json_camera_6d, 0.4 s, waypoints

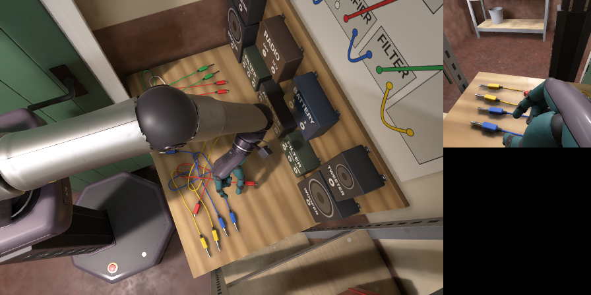R 29 132 815, 18 81 55, -95 30 -13, 13, tips 15 27 125, 15 67 125, 6 44 74, -10 41 66, -21 39 59. Base. Camera 892, 4 -30 -95
{"arm": {"position": [0.029, 0.132, 0.815], "rotation": [0.274, 0.500, -0.822, -0.946, 0.296, -0.135], "gripper": 0.013, "thumb": [0.015, 0.027, 0.125], "index": [0.015, 0.067, 0.125], "middle": [0.006, 0.044, 0.074], "ring": [-0.010, 0.041, 0.066], "little": [-0.021, 0.039, 0.059]}, "base": [0.000, 0.000, 0.000]}

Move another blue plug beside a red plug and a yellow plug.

{"arm": {"position": [0.031, 0.205, 0.848], "rotation": [0.291, 0.492, -0.821, -0.936, 0.325, -0.138], "gripper": 0.013, "thumb": [0.015, 0.027, 0.125], "index": [0.015, 0.066, 0.125], "middle": [0.006, 0.044, 0.073], "ring": [-0.010, 0.041, 0.065], "little": [-0.021, 0.039, 0.059]}, "base": [0.000, 0.000, 0.000]}
